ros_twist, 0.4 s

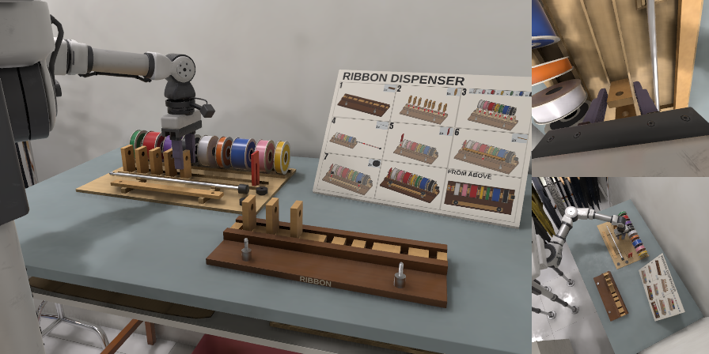R 776 177 55, 0 0 -100, -99 -13 0, 46. Base. Camera -62 -500 383, 83 45 -33, 47 -88 -2

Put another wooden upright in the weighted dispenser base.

twist: {linear: {x: 0.000, y: 0.000, z: 0.012}, angular: {x: 0.00, y: 0.00, z: 0.00}}
gripper: {position: 0.030}
cmd_vel: {linear: {x: 0.000, y: 0.000}, angular: {z: 0.000}}
